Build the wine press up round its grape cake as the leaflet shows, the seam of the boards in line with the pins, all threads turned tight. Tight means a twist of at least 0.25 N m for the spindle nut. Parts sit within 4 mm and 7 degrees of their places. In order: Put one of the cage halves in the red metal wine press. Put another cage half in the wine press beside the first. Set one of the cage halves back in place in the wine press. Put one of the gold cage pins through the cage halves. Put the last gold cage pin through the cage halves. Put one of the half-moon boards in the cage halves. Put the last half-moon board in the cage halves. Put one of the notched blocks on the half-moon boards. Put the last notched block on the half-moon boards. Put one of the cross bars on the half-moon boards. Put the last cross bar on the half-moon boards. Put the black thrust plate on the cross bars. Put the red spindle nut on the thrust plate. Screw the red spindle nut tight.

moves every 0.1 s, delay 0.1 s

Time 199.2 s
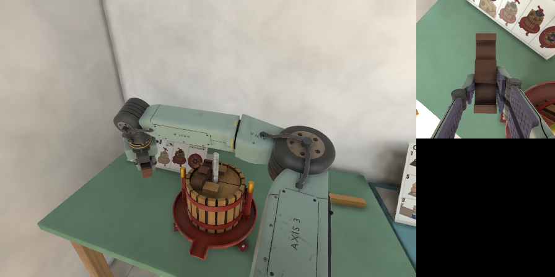C530 R453600383485589542594500534030e546551324

R546469476499516500500e528496482
R548467478499516499500e527500483
R548468482499515499500
R549470485499515500500
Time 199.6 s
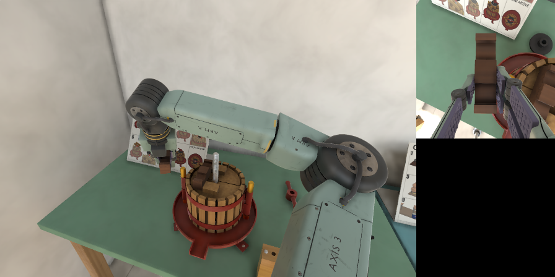C530 R476585371496589545600500509030e559551316

R550469486499514500500
R552468487499514500500
R552469487499513499500
R552471487499512499500
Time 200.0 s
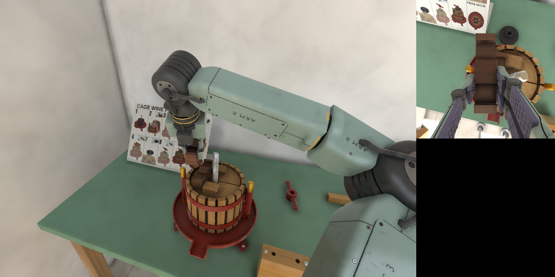C530 R495573366504590544600500490030e571546303

R552475488500510500500
R547484489500508500500
R540494491499507500500
R529507493499505500500
